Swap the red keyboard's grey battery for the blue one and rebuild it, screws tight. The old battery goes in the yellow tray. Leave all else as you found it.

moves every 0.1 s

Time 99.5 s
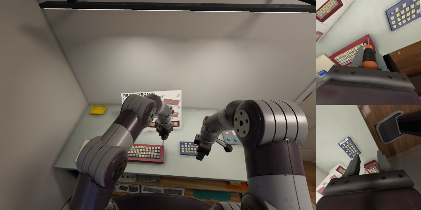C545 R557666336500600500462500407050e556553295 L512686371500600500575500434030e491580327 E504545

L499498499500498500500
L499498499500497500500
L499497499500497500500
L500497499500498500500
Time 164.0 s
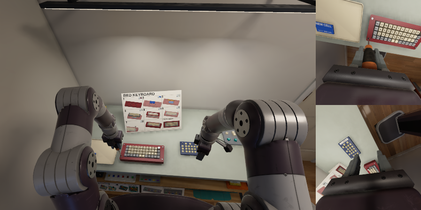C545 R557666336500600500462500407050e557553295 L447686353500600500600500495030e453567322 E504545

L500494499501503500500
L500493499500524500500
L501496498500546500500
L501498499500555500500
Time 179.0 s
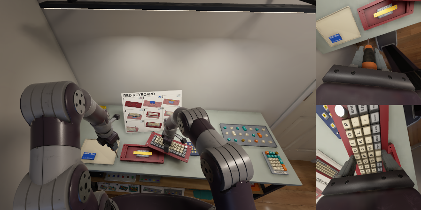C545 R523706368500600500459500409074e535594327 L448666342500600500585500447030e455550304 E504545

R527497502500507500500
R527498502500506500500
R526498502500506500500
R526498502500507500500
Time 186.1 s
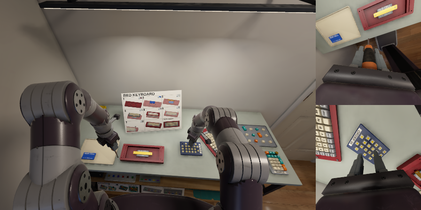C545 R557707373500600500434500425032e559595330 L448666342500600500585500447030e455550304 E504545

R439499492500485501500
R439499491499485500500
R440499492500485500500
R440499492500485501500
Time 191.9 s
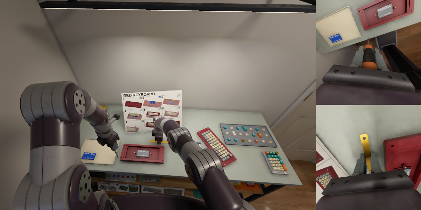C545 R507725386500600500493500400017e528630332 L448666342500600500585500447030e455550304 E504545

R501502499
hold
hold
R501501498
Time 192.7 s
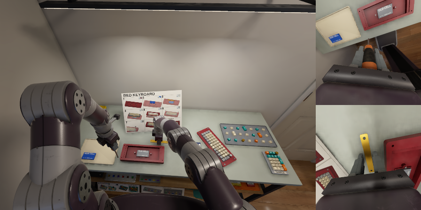C545 R507725386500600500493500400032e528630332 L448666342500600500585500447030e455550304 E504545

hold
hold
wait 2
R501493498
R501485498
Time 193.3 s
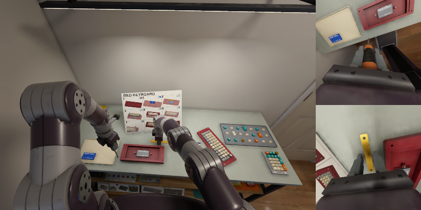C545 R507723386500600500493500400032e528628332 L448666342500600500585500447030e455550304 E504545

R500475499
R499469497500500500524
R492467490
R483469483e488462495 Le500500500
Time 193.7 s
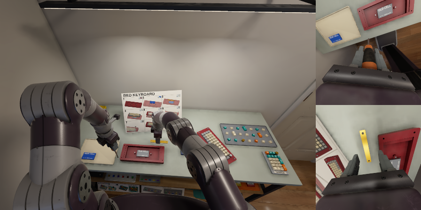C545 R504711383499600501493501400056e527614332 L448666342500600500585500447030e455551304 E504545

R471479473
R463491466
R460497463499499500500
R461498465
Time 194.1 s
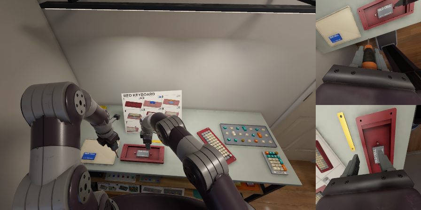C545 R488708369500600500494500400056e518604326 L448666342500600500585500447030e456551304 E504545

R470503472500499500500
R480507480
R490507489
R497504496
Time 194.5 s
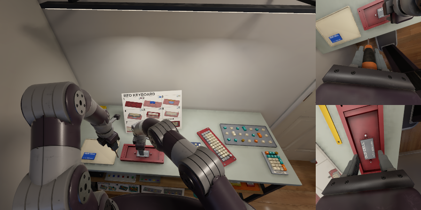C545 R480710362500600500494500400056e511605322 L448666342500600500585500447030e456551304 E504545

hold
R501500499
hold
hold
hold
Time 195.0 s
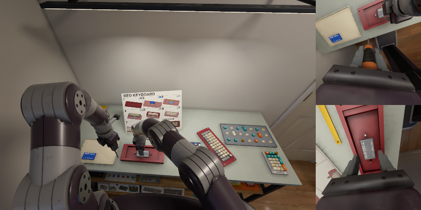C545 R480711362500600500494500400056e511606321 L448666342500600500585500447030e456551304 E504545

R501509499
R501519499
R500522499
R500520499
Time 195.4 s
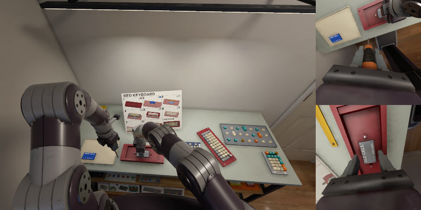C545 R480719362500600500494500400056e511612322 L448666342500600500585500447030e456551304 E504545

R501518499
R501514499
R501508499
hold
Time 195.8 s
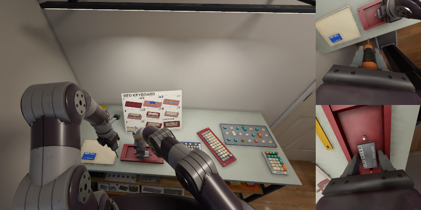C545 R480724362500600500494500400056e511618322 L448666342500600500585500447030e456551304 E504545

hold
hold
R500499499500500500460
R500499499500500500460
R501499499500500500460
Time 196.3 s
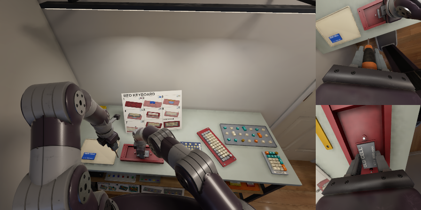C545 R480724362500600500494500400043e511619322 L448666342500600500585500447030e456551304 E504545

R502499498500500500490
R501499498500500500490
R501499499500500500490
hold
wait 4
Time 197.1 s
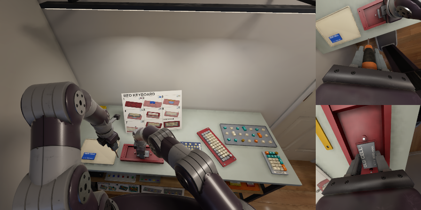C545 R480724362500600500494500400043e511618322 L448666342500600500585500447030e456551304 E504545

R501491499 L501499496
R501481499 L501499492
R503469498500501500500 L500498488500499500500
R508462495500502500500 L500498485500498500500
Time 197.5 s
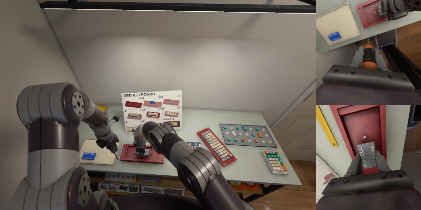C545 R481715361500600500493500400043e511611322 L448666338500600500585500448030e456550302 E504545

R524468487500505500500 L500498482500498501500
R541479479499509500500 L500498479500498501500
R551488475499511500500 L500498479500498500500
R554493474499512499500 L500498480500498500500
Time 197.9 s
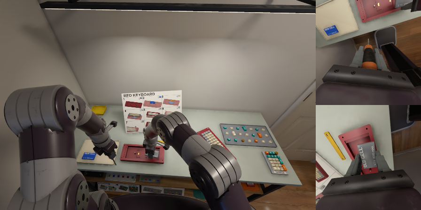C545 R498707354499600500480500402043e518593321 L448666330500600500587500450030e455548298 E504545

R554495473499512499500 L500499483500498500500
R554495473499512499500 L500499487
R554495473500512499500 L500499490499499500500
R554495473500513499500 L500499493
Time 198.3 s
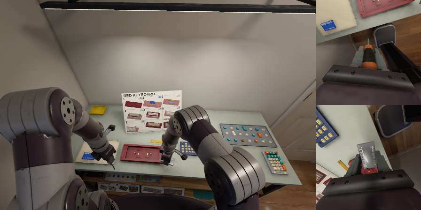C545 R522705343499600501462500407043e531584319 L447666325500600500588500452030e455547294 E504545

R554495473499513500500 L500499495
R554495473499512500500
R554495473500512499500 L501498499
R554495473500512499500
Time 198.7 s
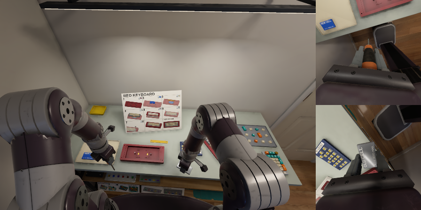C545 R546703332499600500446500416043e546578318 L447666325500600499588499452030e455547294 E504545

R554495473500512499500 L501499499501500501500
R553496473500512499500
R550496474499512500500 L500499499
R544496478499511501500
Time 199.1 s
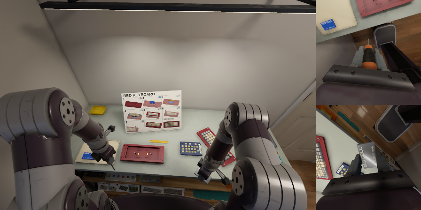C545 R568702321500600500432500427043e565575315 L447666325500600500588500452030e455547294 E504545

R533496484500508500500
R523497490500505500500
R512497495
R504498499500501499500
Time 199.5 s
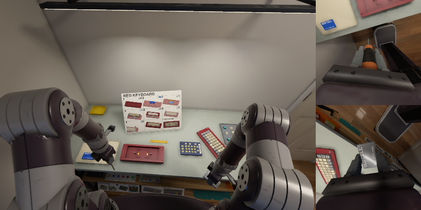C545 R577701318499600500427500432043e575574312 L447666325499600500588501452030e455547294 E504545

hold
hold
hold
hold
hold
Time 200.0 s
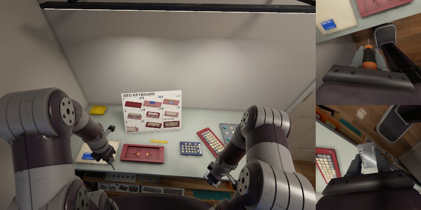C545 R577701318500600500427500432043e575574311 L447666325499600500588501452030e455547294 E504545

R499500500 L499499500
hold
R500499499
hold
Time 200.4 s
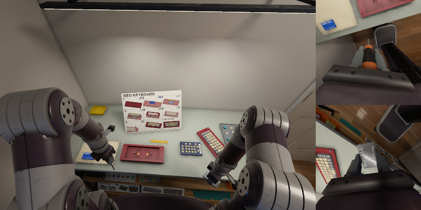C545 R577701318500600500427500432043e574574310 L447666325499600500588501452030e455547294 E504545

hold
B500501503
B501504510
B502508521
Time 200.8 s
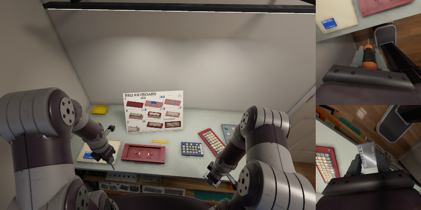C545 R576701318500600500427500432043e574574310 L447666325499600500588501452030e455547295 E504545

L498500499500500499500 B503512532
B503515542
B503519551
B504522560
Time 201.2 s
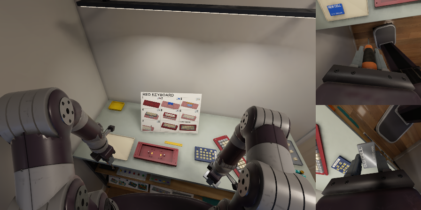C545 R576701318500600500427500432043e576574308 L447666325500600500588500452030e456547295 E504545

B505524566
B505526572
B505528575
B505528577
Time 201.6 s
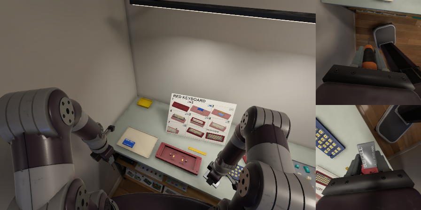C545 R577701318500600500427500432043e577574307 L447666325500600500588500452030e457547295 E504545

L498499498 B505528577
Re503499505 B505528576
B504527573
B504525568
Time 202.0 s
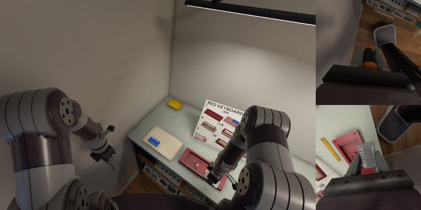C545 R577701318500600500427500432043e578574308 L447666325500600500588500452030e458547294 E504545

B504523562
B504520555
B504517546
B503513536
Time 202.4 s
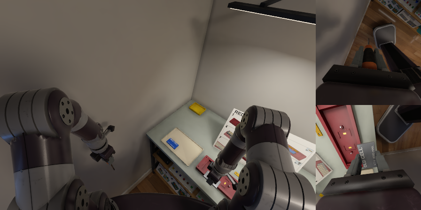C545 R577701318500600500427500432043e577574309 L447666325500600500588500452030e457547294 E504545

B502509525
B501505514
B501502507
B503498509
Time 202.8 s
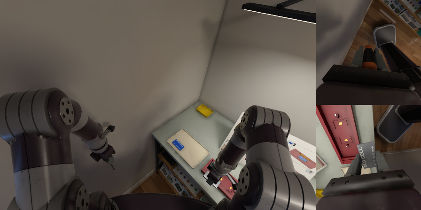C545 R577701318500600500427500432043e575574310 L447666325500600500588500452030e455547294 E504545

B506495519
B510493531
B513491541
B516489551
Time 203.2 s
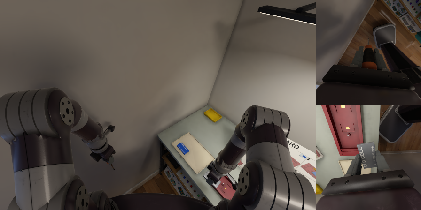C545 R577701318500600500427500432043e575574309 L447666325500600500588500452030e455547295 E504545

B519488559
B522487566
B523486571
B524485575
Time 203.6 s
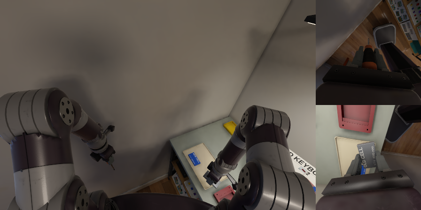C545 R577701318500600500427500432043e575574308 L447666325500600500588500452030e455547294 E504545

B525484577
B525485577
B524485574
B523486570
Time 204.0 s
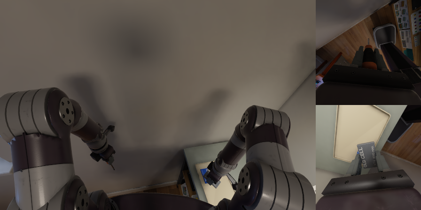C545 R577701318500600500427500432043e575574307 L447666325500600500588500452030e455547294 E504545

B521487565
B519488559
B516489550
B513491540
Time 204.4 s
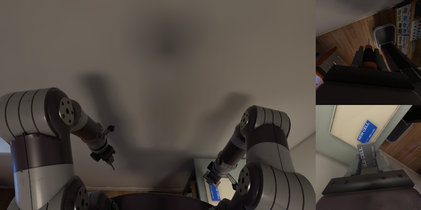C545 R577701318500600500427500432043e575574308 L447666325500600500588500452030e455547293 E504545

B509494530
B506496519
hold
hold
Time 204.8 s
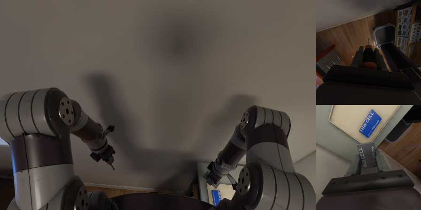C545 R577701318500600500427500432043e574574310 L447666325500600500588500452030e455547293 E504545

hold
hold
hold
hold
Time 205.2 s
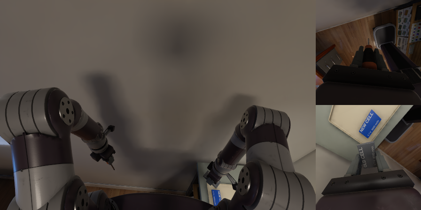C545 R577701318500600500427500432043e574574311 L447666325500600500588500452030e455547294 E504545

E493500
E473502
E443504
E411506
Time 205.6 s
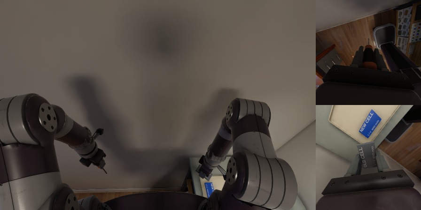C546 R564701327500600500438500422043e563574320 L434666315500600500594500466030e446547286 E495546

E382507
E362508
E352509
E353509
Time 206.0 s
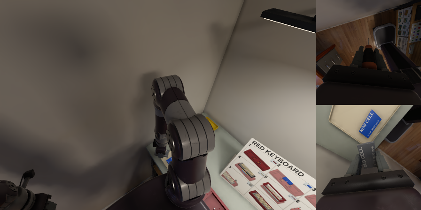C548 R502700344500600500492500400043e505574337 L401665261500600500597500524030e428546243 E461548

E365509
E387507
L501499499 E418505
E453503
